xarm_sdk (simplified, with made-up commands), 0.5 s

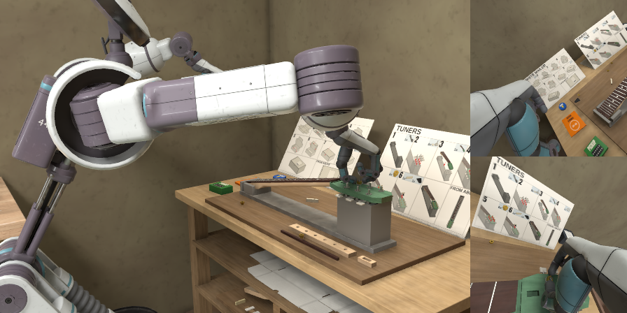R 756 -161 167, -1 -2 -100, 95 -30 0, 4, tips 24 40 133, 26 76 136, 9 55 89. L 561 517 352, 1 0 -100, -100 0 -1, 42, tips 22 -16 147, 21 -101 148, 9 -55 93. Base. Camera -19 -1274 566, 33 92 -23, 94 -35 -4
right.set_servo_cartesian([756.3, -160.7, 167.3, -179.8, 1.5, 72.5])
right.set_gripper_position(32)
right.move_thumb(23.8, 40.4, 132.9)
right.move_index(26.3, 75.9, 135.8)
right.move_middle(9.0, 54.6, 88.5)
left.set_servo_cartesian([561.1, 516.8, 351.9, -179.7, -0.2, -89.9])
left.set_gripper_position(297)
left.move_thumb(21.8, -15.6, 146.8)
left.move_index(21.5, -100.6, 148.4)
left.move_middle(8.9, -54.6, 92.8)
base.move(0.0, 0.0, 0.0)

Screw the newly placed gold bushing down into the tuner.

right.set_servo_cartesian([758.9, -159.8, 168.0, -179.1, 0.2, 119.2])
right.move_thumb(23.7, 40.6, 132.9)
right.move_index(26.4, 75.8, 134.9)
right.move_middle(8.0, 54.6, 92.5)
left.set_servo_cartesian([561.6, 517.1, 351.5, -179.7, -0.2, -89.9])
left.move_thumb(20.9, -16.4, 146.6)
left.move_index(21.4, -100.5, 148.4)
left.move_middle(8.9, -54.6, 92.3)
